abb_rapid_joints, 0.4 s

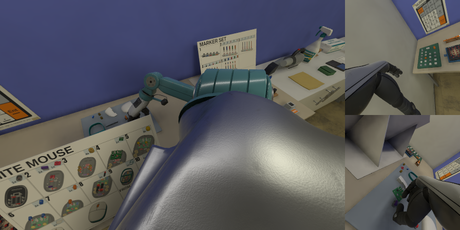R joints -6 44 14 105 74 -75 -53, 370 -382 857, 0 0 -100, 62 78 0, 9, tips 17 28 105, 18 62 107, 6 43 74. L joints 8 80 33 115 82 -92 20, 399 459 1183, 0 0 -100, -100 0 0, 96, tips 15 12 123, 21 -106 124, 4 -106 125. Torso joints 347. Base. Head -69 51. Camera 82 -71 1397, 23 -59 -78, -93 -36 0
T_ROB_R: MoveAbsJ [-6.2,43.7,13.8,104.7,74.2,-75.0,-52.7], vmax, fine, tool0;
T_ROB_R: g_MoveTo 9.4;
T_ROB_R: Set_thumb [17.0,28.4,105.3];
T_ROB_R: Set_index [18.0,62.5,106.6];
T_ROB_R: Set_middle [5.9,43.2,73.7];
T_ROB_L: MoveAbsJ [8.2,80.2,32.8,115.1,81.9,-91.7,19.6], vmax, fine, tool0;
T_ROB_L: g_MoveTo 96.0;
T_ROB_L: Set_thumb [15.1,12.0,123.1];
T_ROB_L: Set_index [21.2,-105.7,124.2];
T_ROB_L: Set_middle [4.1,-106.2,125.3];
Set_torso [347.0];
Set_base [0.0,0.0,0.0];
Set_head [-68.9,51.1];

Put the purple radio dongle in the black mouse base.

T_ROB_R: g_MoveTo 10.5;
T_ROB_R: Set_thumb [16.8,28.6,106.0];
T_ROB_R: Set_index [17.0,65.5,107.6];
T_ROB_R: Set_middle [5.9,43.2,74.7];
Set_base [0.0,0.1,0.0];
